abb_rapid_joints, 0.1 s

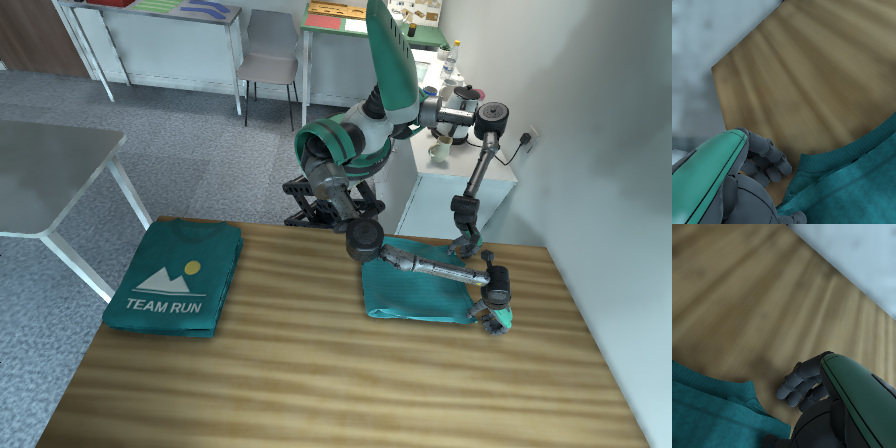R joints 91 25 -73 57 78 -71 -9, 682 -140 22, -19 -15 -97, 77 60 -24, 38, tips 15 20 124, 21 73 125, 4 74 125, -12 74 122, -28 76 109. L joints 119 17 -113 97 81 -83 123, 522 20 22, -15 -15 -98, -71 -67 21, 40, tips 15 -19 124, 21 -74 126, 4 -74 125, -12 -75 122, -28 -77 110. Torso joints 164. Base. Camera 574 -747 829, -39 52 -76, 72 69 10
T_ROB_R: MoveAbsJ [91.2,25.3,-73.1,56.8,77.9,-70.7,-9.2], vmax, fine, tool0;
T_ROB_R: g_MoveTo 38.3;
T_ROB_R: Set_thumb [15.2,20.4,124.2];
T_ROB_R: Set_index [21.0,73.5,125.1];
T_ROB_R: Set_middle [3.8,73.9,125.3];
T_ROB_R: Set_ring [-12.4,73.7,121.5];
T_ROB_R: Set_little [-28.0,76.2,109.3];
T_ROB_L: MoveAbsJ [119.0,17.3,-113.4,97.2,81.2,-82.7,123.0], vmax, fine, tool0;
T_ROB_L: g_MoveTo 40.0;
T_ROB_L: Set_thumb [15.3,-19.2,124.4];
T_ROB_L: Set_index [20.9,-74.2,125.7];
T_ROB_L: Set_middle [3.9,-74.2,125.3];
T_ROB_L: Set_ring [-12.0,-75.0,121.7];
T_ROB_L: Set_little [-27.8,-76.6,109.6];
Set_torso [163.9];
Set_base [0.0,0.0,0.0];

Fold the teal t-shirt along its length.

T_ROB_R: MoveAbsJ [90.8,25.4,-73.1,57.0,77.7,-70.3,-9.1], vmax, fine, tool0;
T_ROB_R: g_MoveTo 38.2;
T_ROB_R: Set_thumb [15.5,20.0,124.2];
T_ROB_R: Set_index [21.1,73.4,125.1];
T_ROB_R: Set_middle [3.8,73.1,125.2];
T_ROB_R: Set_ring [-12.4,73.9,121.5];
T_ROB_R: Set_little [-27.9,76.3,109.3];
T_ROB_L: MoveAbsJ [118.7,17.2,-113.5,97.2,80.9,-82.5,123.3], vmax, fine, tool0;
T_ROB_L: g_MoveTo 39.3;
T_ROB_L: Set_thumb [14.8,-19.9,124.4];
T_ROB_L: Set_index [20.9,-73.4,125.6];
T_ROB_L: Set_middle [3.9,-73.4,125.2];
T_ROB_L: Set_ring [-12.0,-75.1,121.7];
T_ROB_L: Set_little [-27.8,-76.8,109.6];
